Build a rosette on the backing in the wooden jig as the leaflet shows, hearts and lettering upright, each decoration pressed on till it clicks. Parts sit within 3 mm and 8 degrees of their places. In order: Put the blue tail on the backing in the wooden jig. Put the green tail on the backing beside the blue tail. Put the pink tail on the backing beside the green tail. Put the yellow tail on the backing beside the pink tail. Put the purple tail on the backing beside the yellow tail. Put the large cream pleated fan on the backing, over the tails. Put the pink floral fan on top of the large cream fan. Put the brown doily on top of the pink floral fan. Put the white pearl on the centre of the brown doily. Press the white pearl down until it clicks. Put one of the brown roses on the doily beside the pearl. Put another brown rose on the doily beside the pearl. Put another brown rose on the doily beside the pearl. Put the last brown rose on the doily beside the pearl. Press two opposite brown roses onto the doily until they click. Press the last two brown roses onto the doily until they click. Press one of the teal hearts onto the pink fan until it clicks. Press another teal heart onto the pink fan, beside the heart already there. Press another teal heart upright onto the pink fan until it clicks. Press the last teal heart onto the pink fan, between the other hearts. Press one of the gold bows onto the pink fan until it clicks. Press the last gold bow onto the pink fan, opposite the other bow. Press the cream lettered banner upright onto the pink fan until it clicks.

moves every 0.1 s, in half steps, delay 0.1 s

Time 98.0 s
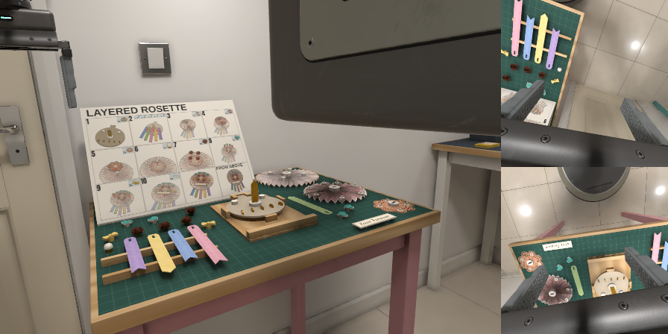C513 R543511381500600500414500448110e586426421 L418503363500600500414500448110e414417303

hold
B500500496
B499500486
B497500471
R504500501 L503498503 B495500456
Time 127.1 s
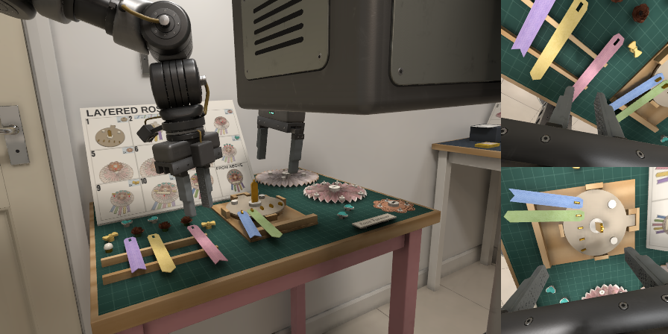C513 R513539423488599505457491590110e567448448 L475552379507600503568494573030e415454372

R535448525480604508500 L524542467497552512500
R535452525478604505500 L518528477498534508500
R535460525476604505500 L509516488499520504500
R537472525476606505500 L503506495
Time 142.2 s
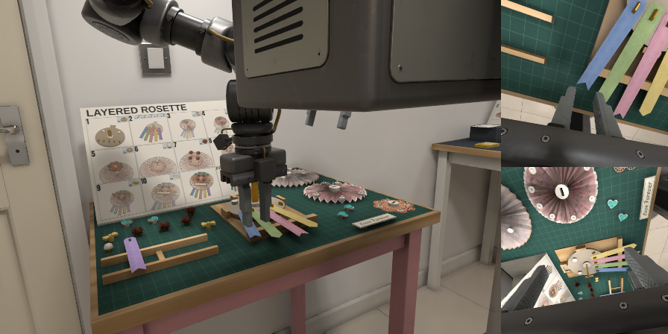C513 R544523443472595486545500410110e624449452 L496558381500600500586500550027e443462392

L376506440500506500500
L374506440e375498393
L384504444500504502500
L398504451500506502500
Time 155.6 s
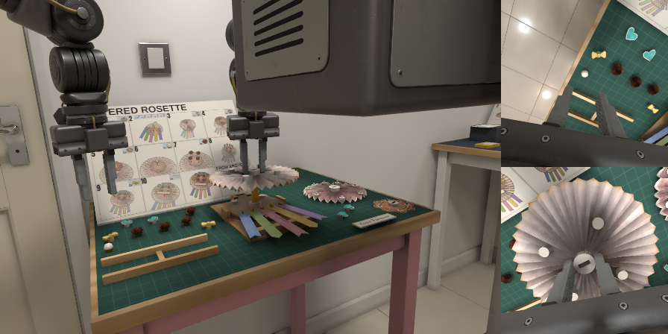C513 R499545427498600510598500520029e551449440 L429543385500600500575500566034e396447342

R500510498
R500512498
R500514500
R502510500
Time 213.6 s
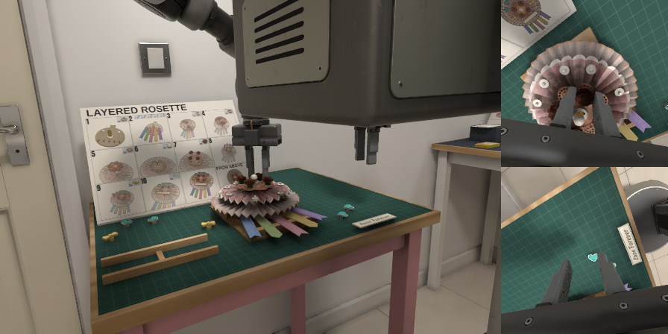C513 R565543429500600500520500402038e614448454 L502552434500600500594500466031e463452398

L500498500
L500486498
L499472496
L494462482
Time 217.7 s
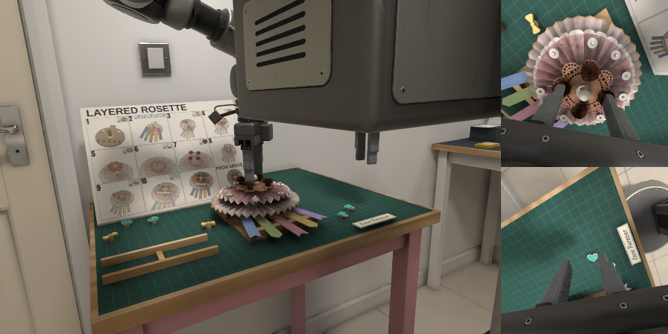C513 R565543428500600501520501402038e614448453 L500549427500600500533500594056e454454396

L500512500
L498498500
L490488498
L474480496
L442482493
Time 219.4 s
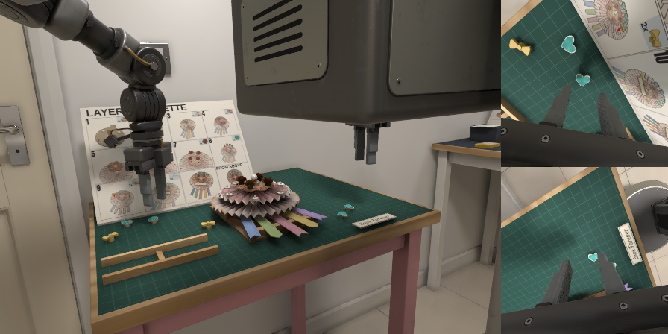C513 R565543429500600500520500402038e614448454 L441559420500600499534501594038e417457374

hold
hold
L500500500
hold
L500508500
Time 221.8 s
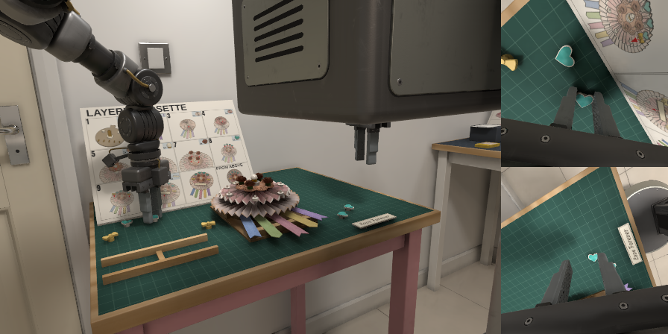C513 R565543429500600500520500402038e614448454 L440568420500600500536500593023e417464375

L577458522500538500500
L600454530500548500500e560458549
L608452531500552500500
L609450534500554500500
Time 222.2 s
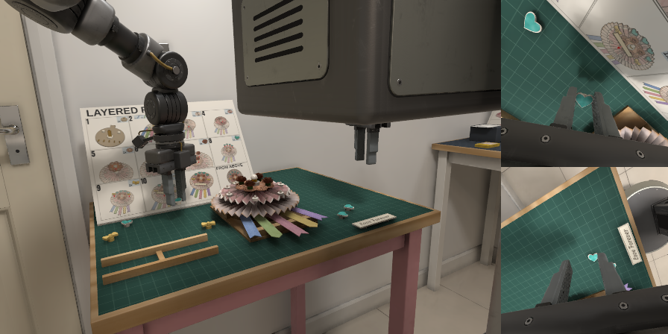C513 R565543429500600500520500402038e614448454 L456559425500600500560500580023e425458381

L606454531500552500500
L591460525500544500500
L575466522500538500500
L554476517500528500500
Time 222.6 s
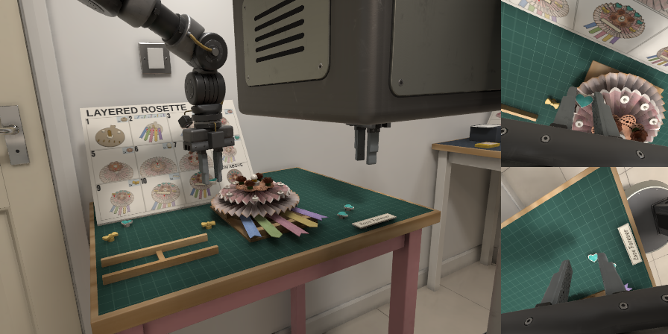C513 R565543429500600500520500402038e614448454 L476550430500600500584500555023e440450390

L533486510500516500500
L516494504500508500500
L504498501
hold
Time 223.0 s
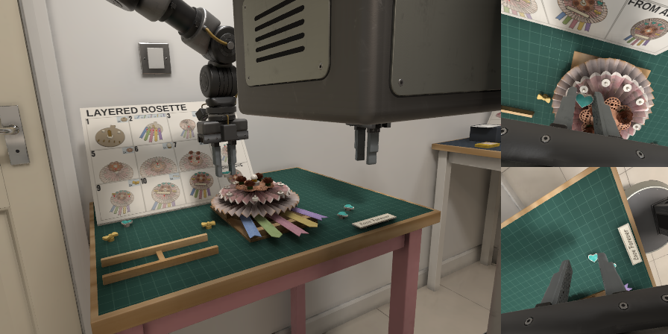C513 R565543429500600500520500402038e614448454 L483548432500600500589500545023e446448393

hold
hold
L500512500
L500522498
L500526498
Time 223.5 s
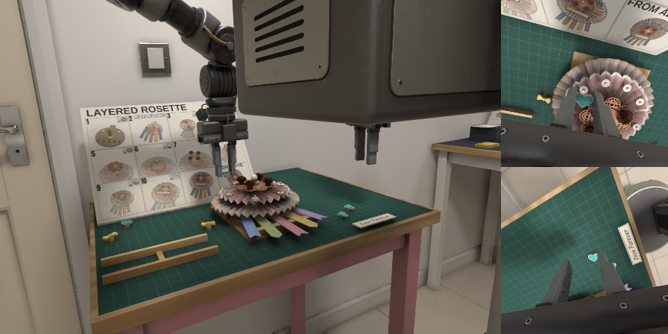C513 R565543429500600500520500402038e614448454 L482548432500600500589500545023e446448393

L500522500
L500516502
L500514500
L500512500
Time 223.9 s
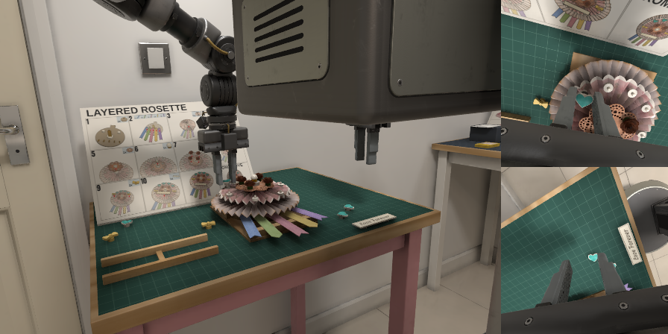C513 R565543429500600500520500402038e614448454 L483553432500600500589500545023e447452393

L500514500
L500514500
L500516500
L500516498
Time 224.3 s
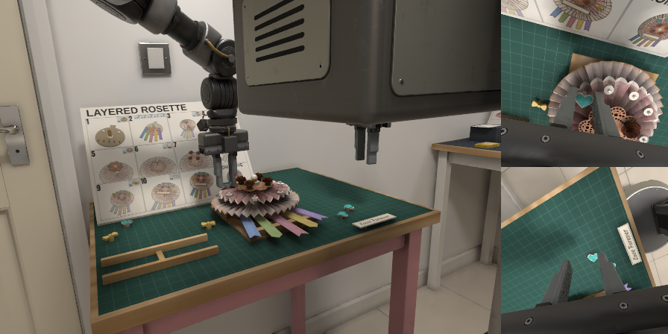C513 R565543429500600500520500402038e614448454 L483554432500600500589500545023e447453394

hold
L500514498
hold
hold
L500506498
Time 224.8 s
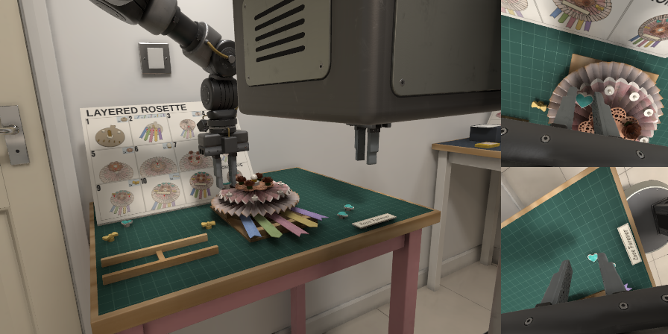C513 R565543429500600500520500402038e614448454 L482555433500600501589500545023e447453394

L501500496
L501498496
L500500498498500500510
L500500498498500500507
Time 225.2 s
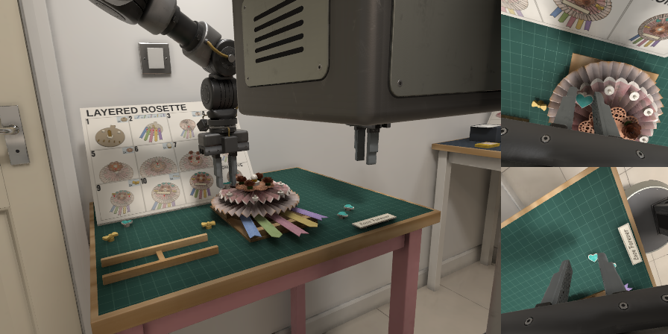C513 R565543429500600500520500402038e614448454 L483554432500600500589500545023e447453393

hold
hold
L500496500
L500482500
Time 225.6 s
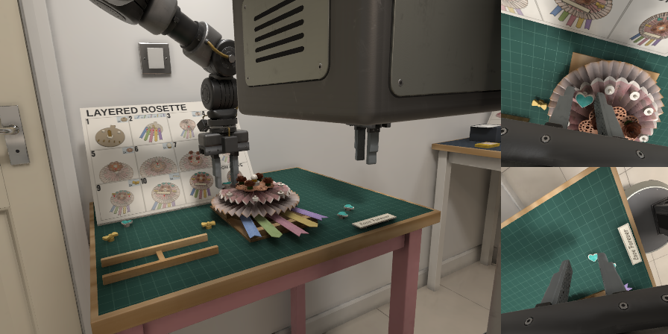C513 R565543429500600500520500402038e614448454 L483555432500600499589500545030e447453394

L492468498502502500500e493472494
L462466489502508499500e464462479
L427476479504516499508
L396498471506522501500
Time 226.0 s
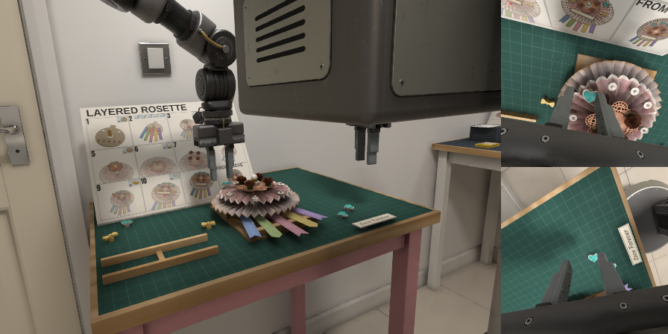C513 R566543429500600500520500402038e614448454 L478549431500600501591500542030e444448392

L384518469506526501500
L381530466506526501500
L381530466506526501500
L385530467506526501500e417524433
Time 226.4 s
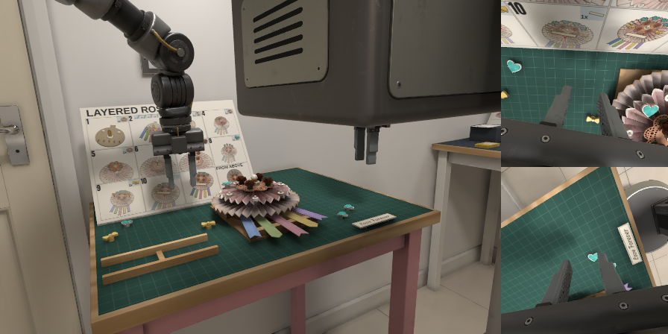C513 R565543429500600500520500402038e614448454 L455552425500600505597499525038e427447382

L384528469506524501500e420534430
L398526472506520501500e433534435
L415522476505518503500e449524445
L441516482503514503500e469514464
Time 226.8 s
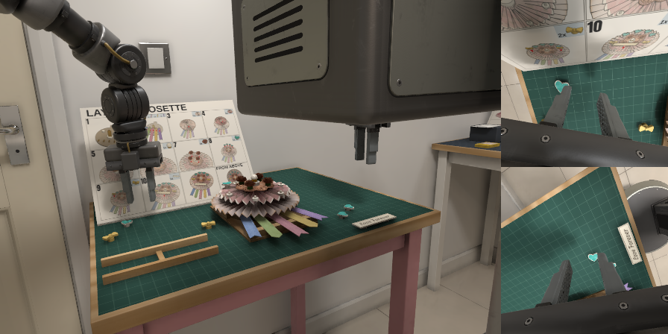C513 R565543429500600500520500402038e614448454 L433558419500600509600499509038e412453369

L463508489501508502500
L482502496
L494500499500502500500
hold
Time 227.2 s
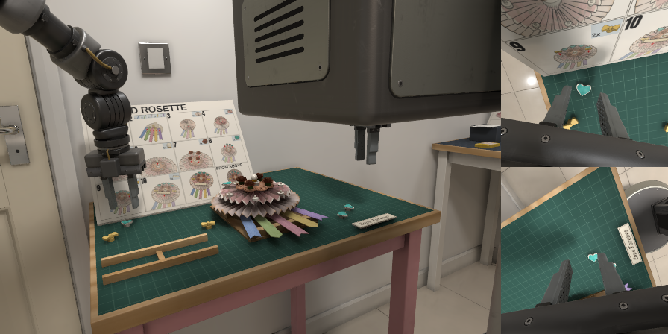C513 R565543429500600500520500402038e614448454 L426560417500599510600500504038e407454363

hold
L502516500500498500500
L501534502e501532504
L500546500500498500500e498550501
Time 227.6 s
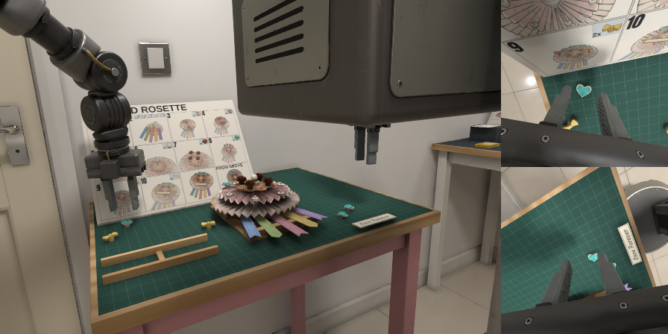C513 R565543429500600500520500402038e614448454 L426562417500599510600500504038e407455363

L498546500500498500500
L500532500
L502516500
hold
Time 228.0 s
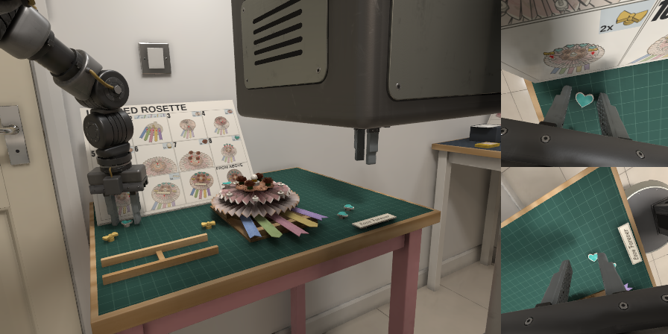C513 R565543429500600500520500402038e614448454 L426569417500600510600500505038e408463364

hold
hold
L498500500500500500476
hold
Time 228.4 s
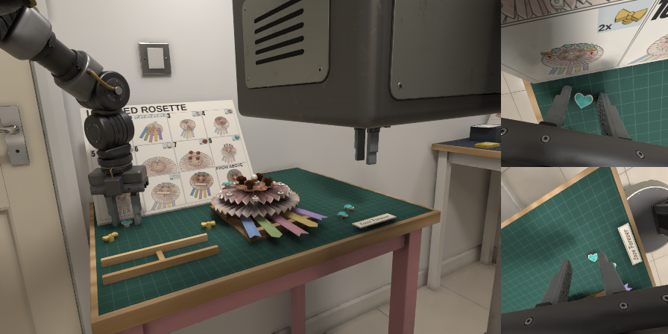C513 R565543429500600500520500402038e614448454 L426570417500599510600500505038e408464364

hold
hold
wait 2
L510486502500498500500
L525470508500496500500
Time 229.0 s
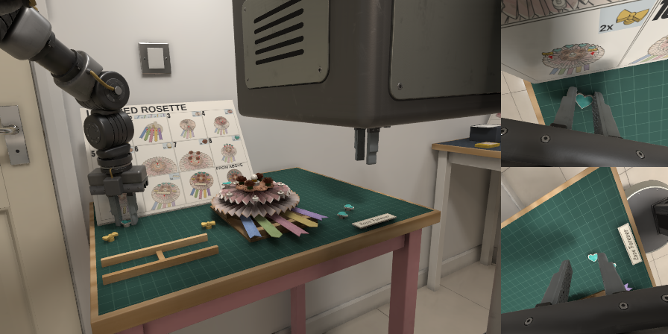C513 R565543429500600500520500402038e614448454 L426570417500599510600500505023e408464364

L556454523500490500500
L586446535500484500500
L607442542500480500500
L613444543500478500500
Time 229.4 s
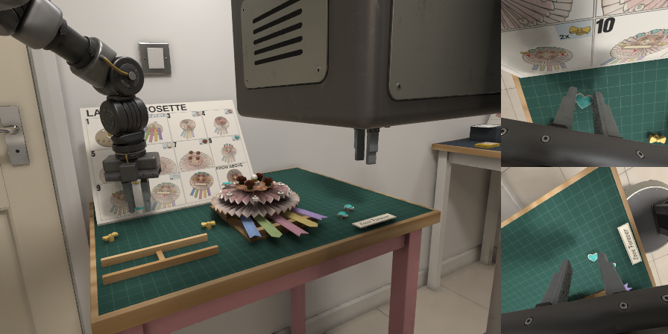C513 R565543429500600500520500402038e614448454 L436562421499599510599500512023e411460369

L617452546498478500500
L619460546498478500500e590478572
L620470547500478500500
L620480547500478500500
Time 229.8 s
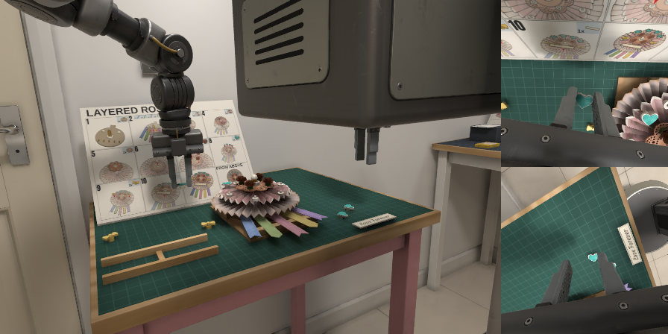C513 R565543429500600500520500402038e614448454 L459552430498600509596500527023e426455382

L611488543500480500500
L592490536500482500500
L566492526502486500500
L541496516502492500500
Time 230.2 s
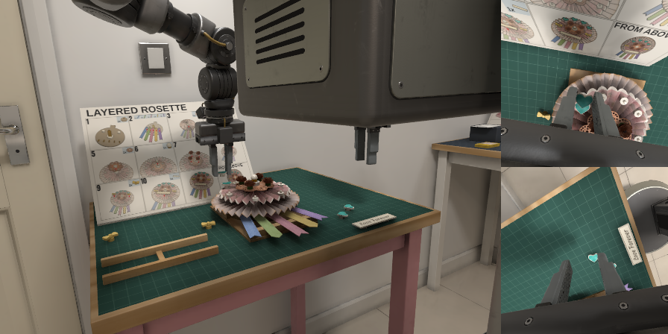C513 R565543429500600500520500402038e614448454 L482548439496600509591500541023e445455393

L519498507
hold
L500500500
hold
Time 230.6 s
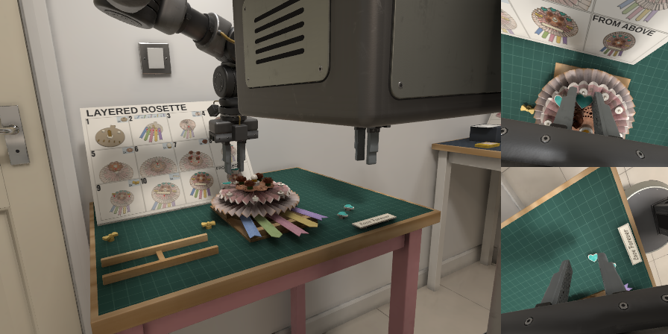C513 R565543429500600500520500402038e614448454 L487548441495599510590500544023e451456395

hold
L502510499
L502522499498502500500
L500526500
L500522500
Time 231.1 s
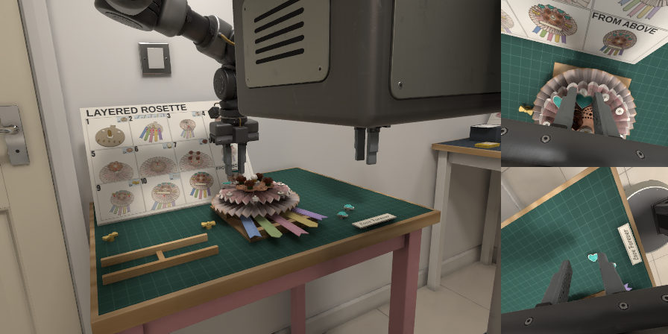C513 R565543429500600500520500402038e614448454 L488550440495599509590500543023e451457395

L500516500
L500514500
L500514500
L500514500
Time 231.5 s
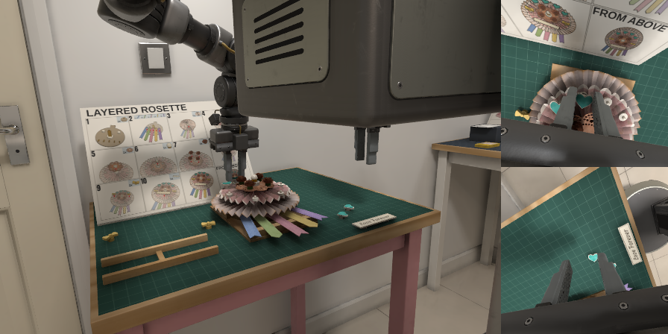C513 R565543429500600500520500402038e614448454 L488554441496600509590500543023e452460396

L500514498
L500516498
hold
hold
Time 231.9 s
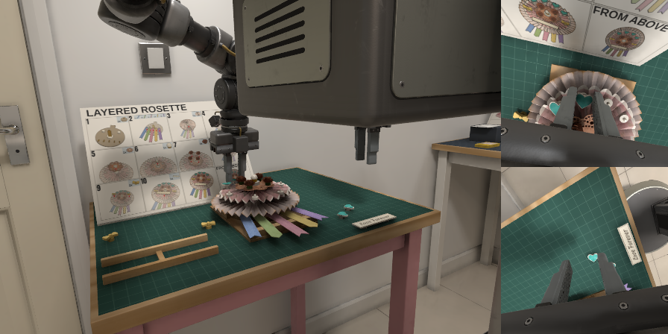C513 R565543429500600500520500402038e614448454 L488555441495599509590500543023e452460396

hold
L500506498
L499500496
L499500496
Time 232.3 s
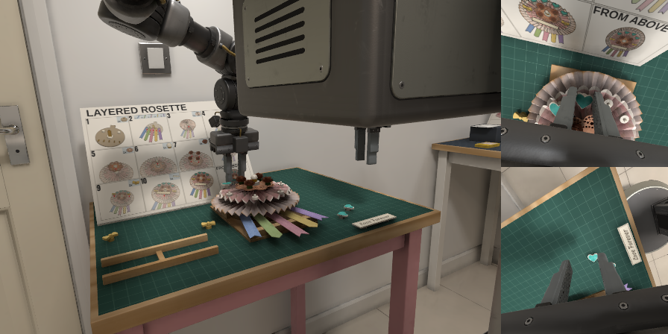C513 R565543429500600500520500402038e614448454 L488555441495599509590500543023e452461396

L499500498500498500510
L499500498500498500507
hold
hold
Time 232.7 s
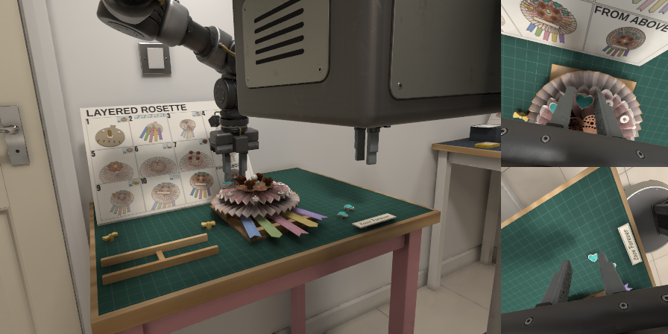C513 R565543429500600500520500402038e614448454 L488555440495599509590500544033e451460395

R498504500500502500500 L500496500
R489518495 L499482498
R478536489500502500500 L492466490500492498500
R463560481500502500500 L469462466499470496500e457466482
